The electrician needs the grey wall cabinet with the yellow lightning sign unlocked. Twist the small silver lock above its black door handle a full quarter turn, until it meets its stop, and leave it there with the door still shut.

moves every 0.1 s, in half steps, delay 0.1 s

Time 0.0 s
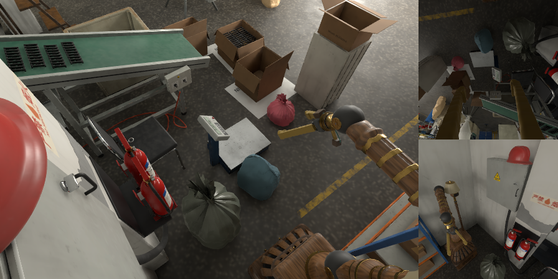C557 R585734417477582553418513444140

hold
R492494494501496499500
R479484487503490497500
R468474478506482497500
R455466471507474499500
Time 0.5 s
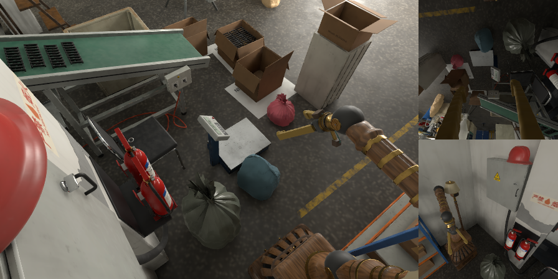C557 R581731414475581553423516438140

R445458464509470497500
R437450458510466496500
R433446457511464497500
R433446457511464497500
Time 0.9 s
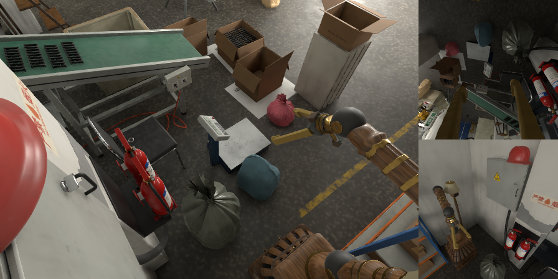C557 R568721406465578552440525424140

R431446455511464497500
R430444454511462500500
R431442455513462502500
R431442455513464502500
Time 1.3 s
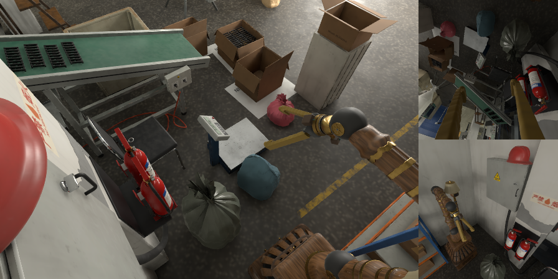C557 R553708396454574549463534413140

R430440454513464502500
R430440454513462502500
R430438454514462503500
R427440454514464503500
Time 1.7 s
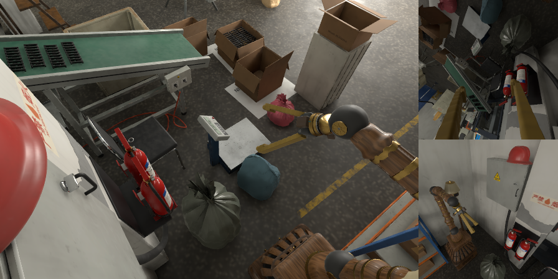C557 R538695386442569543487544411140

R427438454515464504500
R430440454515464504500
R430440454515464507500
R427440454515464507460
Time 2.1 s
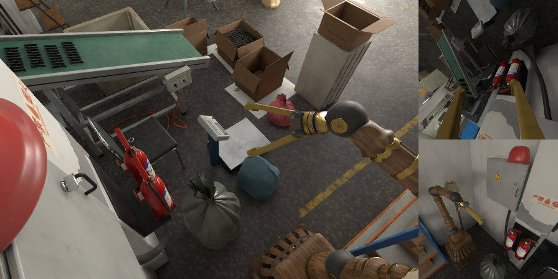C557 R522682375431564535509555417140

R429440452514464509460
R429440452515464510460
R430440454517464512500
R430442454517464512460
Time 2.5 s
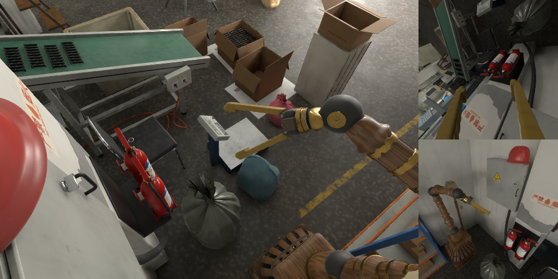C557 R507669365421557523526565429132

R430442454515466513460
R430442454515466513460
R430444454514466514460
R430446454515466516460
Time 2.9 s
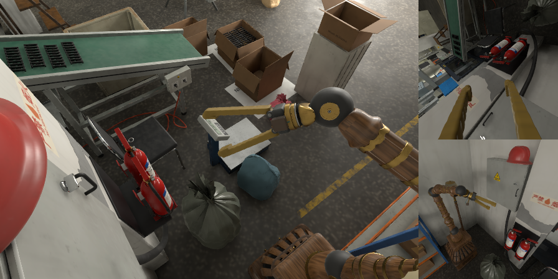C557 R492657355413549510536575445097

R430446454515466519460
R431448455515466519460
R433450454514468520463
R433452454514468520500
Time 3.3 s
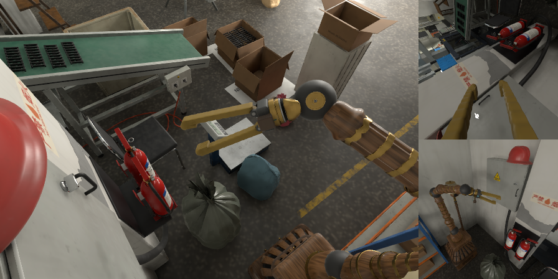C557 R477645344408538494538585464061

R431454455512468521500
R431456455512468521500
R434458455512468524500
R436460457511470526500
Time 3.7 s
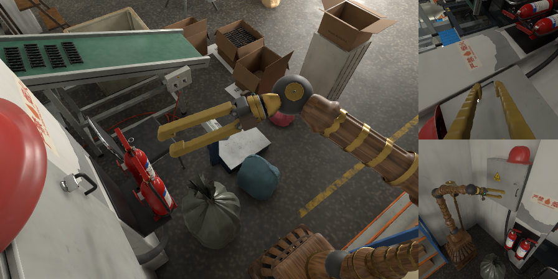C557 R462636334407527476532593482042

R436462457508470526500
R436466457508470526500
R436470457508470528500
R438472457508470528500
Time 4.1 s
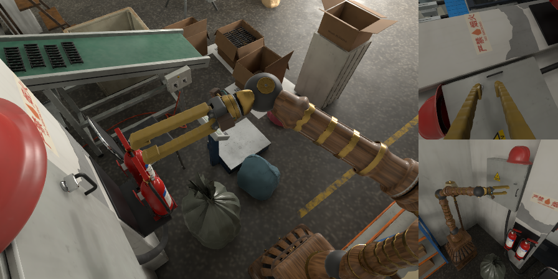C557 R448628324410514458517598495042

R444478462505474526500
R455484471502480523500
R468490478500484517500
R479494487500490511500
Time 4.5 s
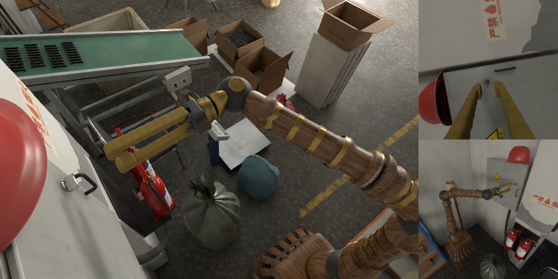C557 R438624317417502445503600500042

R487498496500494506500
hold
hold
hold
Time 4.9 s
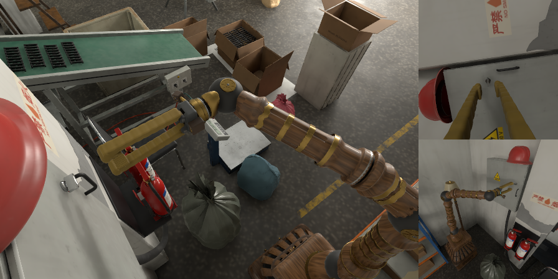C557 R437624316418500443500600500042

hold
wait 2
R486498488500500500480
R469498477
R451498467
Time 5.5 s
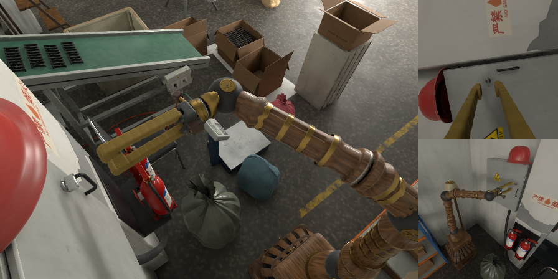C557 R434624314418500443500600500042

R441498460
R447498462500500503500
R459498470
R471500481
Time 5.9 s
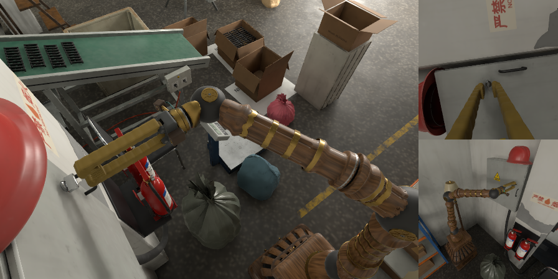C557 R423624306418500443500600501022

R482498487499500501478
R489498491
R494498494
hold
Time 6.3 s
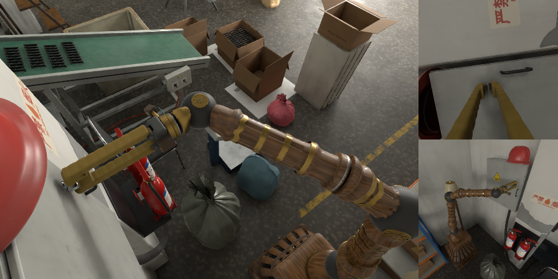C557 R419624304418500443499600500020

R500500500
hold
hold
hold
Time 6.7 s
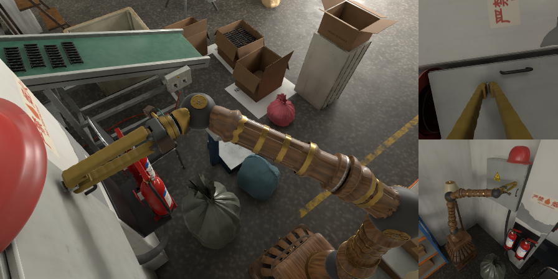C557 R419624304418499443499600500007

hold
R500496500513502507500
R500496500527502519500
R500496500539500529500
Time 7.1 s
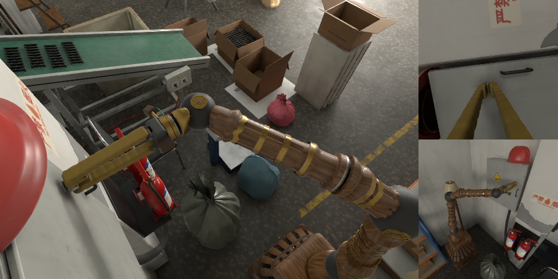C557 R419624304418500443496600507007

R500496500550500535500
R500496500555500539500
R500496500555500539500
R500496500555500539500
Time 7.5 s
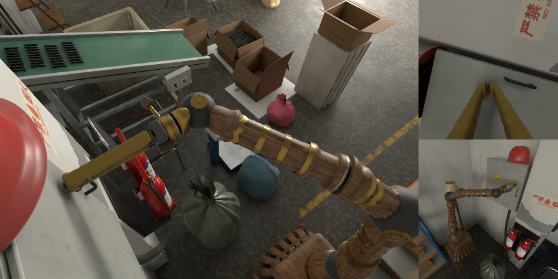C557 R419624304418500443470586542007

R500496500555500539500
R500496500553500538500
R500496500553502538500
R500496500555502539500
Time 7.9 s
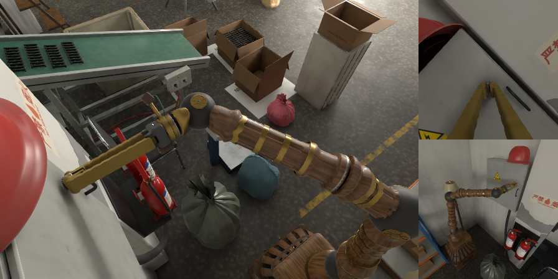C557 R419624304418500443450550571007

R500496500553500538500
R500496500545500532500
R500496500535500525500
R500496500527500519500
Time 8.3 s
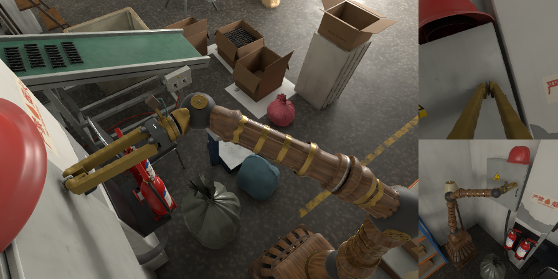C557 R419624304418500443443508582007

R500496500518500513500
R500496500510500507500
hold
hold
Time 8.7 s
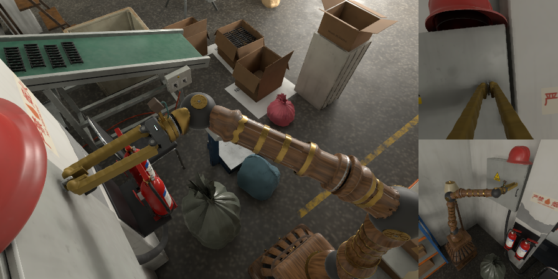C557 R419624304418500443443496582008

R500496500503500503513
hold
hold
hold
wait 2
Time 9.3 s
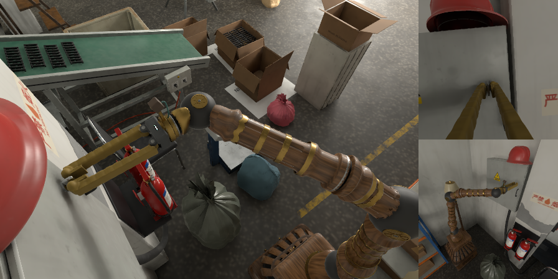C557 R419623304418500443443495582020

R501502501501500501540
R511502509501500501540
R525500517500500500540
R541498527500500500540
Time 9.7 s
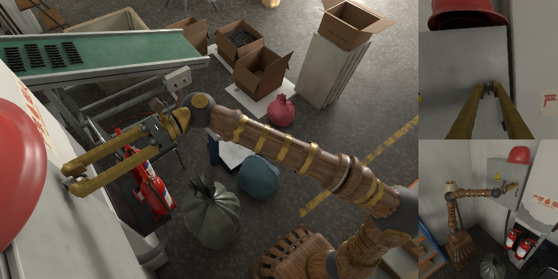C557 R421624305418499443443493582037

R553500538500500500540
R563502545500500500540
R573500549501500499540
R577498551501500499540
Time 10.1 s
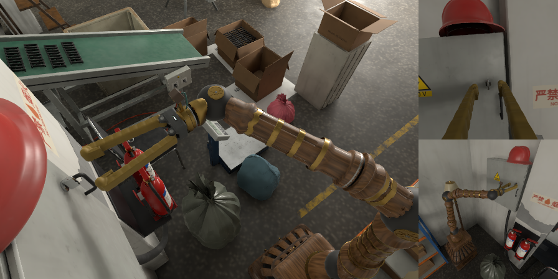C557 R433624314418499443443493582073

R573500552501500499540
R562500543500500500540
R549500533499500499540
R531500523500500497536
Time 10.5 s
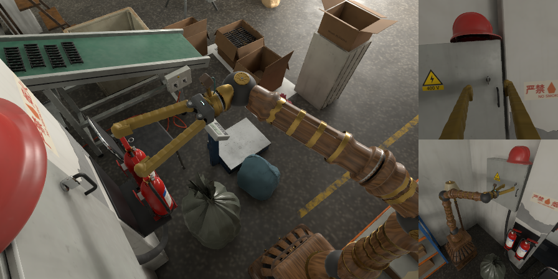C557 R448624324418499443443493582109

R518498513
R508500506
hold
hold
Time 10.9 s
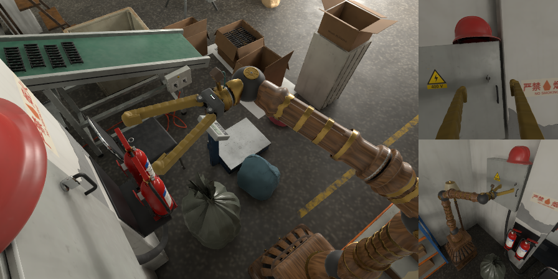C557 R452624327418500443443494582140

hold
hold
hold
hold
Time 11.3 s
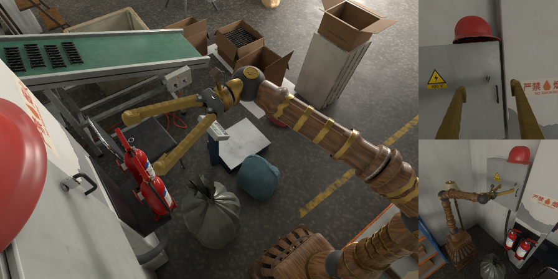C557 R452624327418500443443494582140

hold
hold
hold
hold
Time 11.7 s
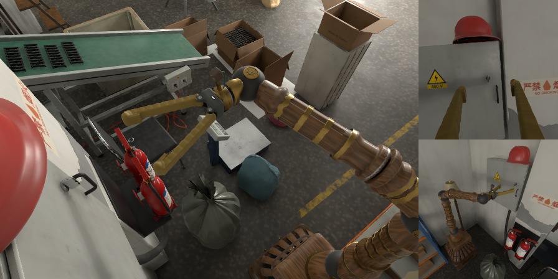C557 R452624327418500443443494582140

done
